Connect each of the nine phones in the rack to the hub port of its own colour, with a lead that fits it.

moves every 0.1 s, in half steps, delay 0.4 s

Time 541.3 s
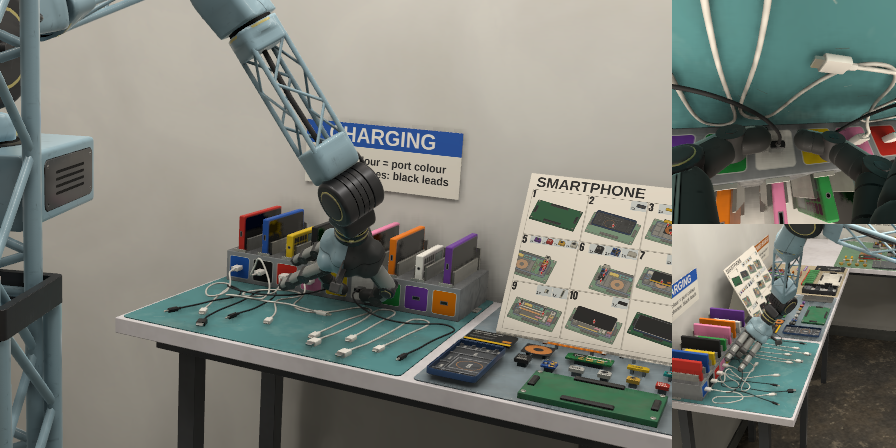C511 R516615668507578562406484530022t500475659i530624658m500520660r470625657e442468623

R502496498
hold
hold
R493494487
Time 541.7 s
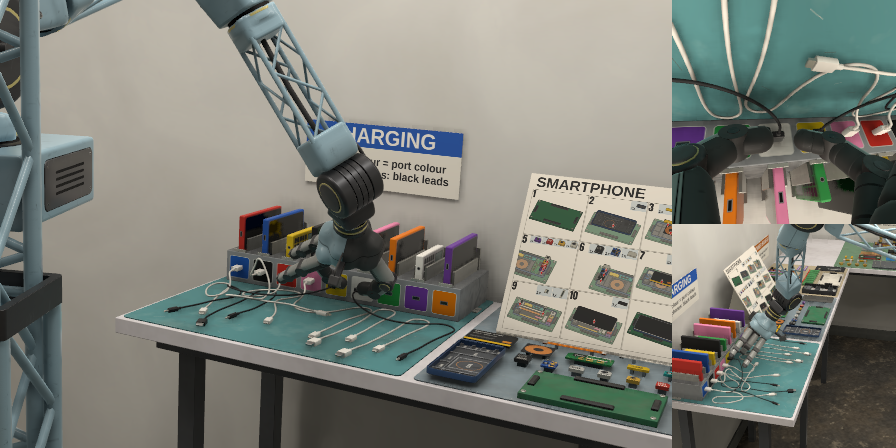C511 R515611664507578562406484530019t500477658i530625657m500520660r470625657e442465621

R487486476498502500500
R477480468495514505500
R467480468490530512500
R457482468485544517500
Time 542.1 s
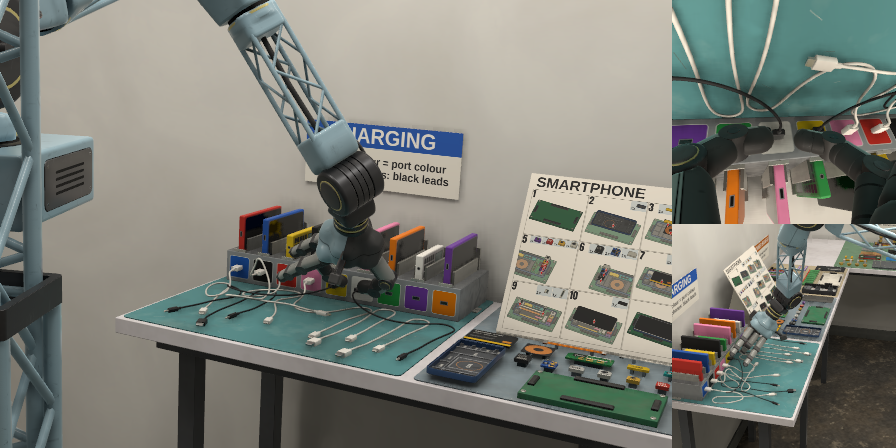C511 R515611664506578562406484530019t500478658i530625657m500520660r470625657e442464621

R451484470484554520500
R445486473484560522500e452440484
R446488475484564522500
R446490477486564519500
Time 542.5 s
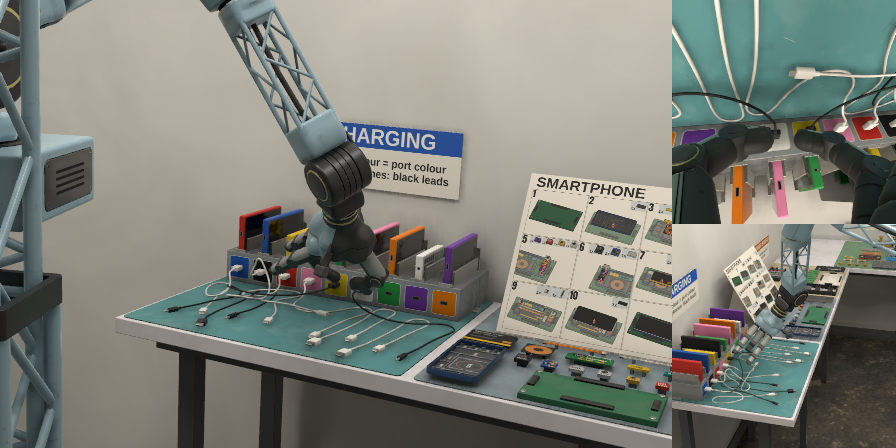C511 R511607658510580559411481541019t500478658i530625657m500520660r470625657e438457620

R448490476485564517500
R446492479487566515500
R447494481486566513500
R447494481488566513500
